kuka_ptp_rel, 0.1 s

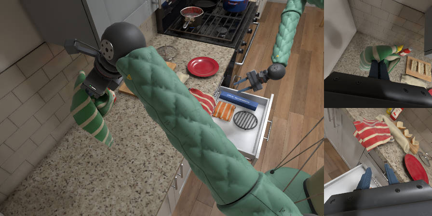R joints 39 81 -93 139 -27 -59 55, 499 -367 486, 85 3 -52, 41 -65 64, 38. L joints 86 28 -60 77 58 -80 29, 1051 134 979, 64 -16 -75, -24 -97 0, 4. Torso joints 866. Base. Camera 796 518 1366, 11 -64 -76, -99 -7 -8

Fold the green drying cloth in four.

R: PTP_REL {A1 0.67, A2 -1.30, A3 0.73, A4 0.45, A5 -0.58, A6 -0.91, A7 1.46}
L: PTP_REL {A1 0.30, A2 -0.25, A3 -0.10, A4 -0.02, A5 0.87, A6 -1.32, A7 -0.26}
L: GRIP(1.0)
